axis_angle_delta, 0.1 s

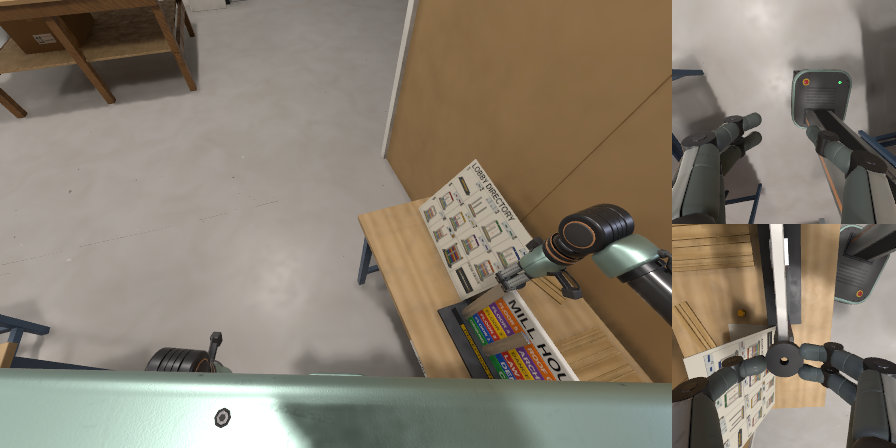R 368 -423 337, 0 0 -100, -31 95 0, 30, tips 0 -26 129, 12 22 130, -12 21 130. L 152 251 241, 0 3 -100, -4 -100 -3, 49, tips 0 34 146, 12 -32 146, -12 -32 146. Base. Camera 121 0 943, 55 1 -83, 2 -100 0

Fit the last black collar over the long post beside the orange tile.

right position: 0.0 0.0 -0.5; rotation: 0.27 0.96 -0.11 0.1; gripper: 1.6; thumb: 0.0 0.3 -0.1; index: 0.0 -0.2 -0.1; middle: 0.0 -0.2 -0.1
left position: 0.0 0.0 0.0; gripper: 5.0; thumb: 0.0 0.0 0.0; index: 0.0 0.0 0.0; middle: 0.0 0.0 0.0
base: 0.0 0.0 0.0
